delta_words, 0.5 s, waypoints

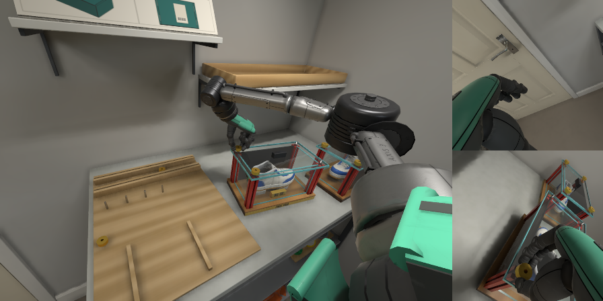R 69 320 556, 0 100 0, 92 0 39, 16, tips 15 31 124, 23 62 125, 6 62 125, -10 43 56, -22 41 51. L -470 124 8, 0 100 0, 66 0 -75, 96, tips 15 12 123, 21 -106 124, 4 -106 125, -13 -107 122, -28 -104 102. Base. Head -42 26. Camera 495, 4 52 85, 100 -9 0

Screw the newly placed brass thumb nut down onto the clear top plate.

R right 1 up 4 ccw 11 tipright 1 open 3t500499500i500503500m500502500r500500500l501500501 L right 0 B500500500
